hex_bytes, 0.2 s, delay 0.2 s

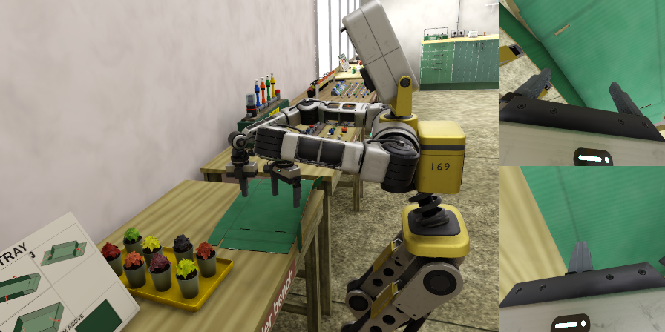R -69 596 1326, 3 100 -1, 95 -4 -30, 0. L 76 568 1198, -3 100 0, -53 -1 85, 110. Base. Camera 1454, -3 35 94, 100 9 0

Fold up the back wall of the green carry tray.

800800800800800800FFD86A84380A81A7F3748000800800800
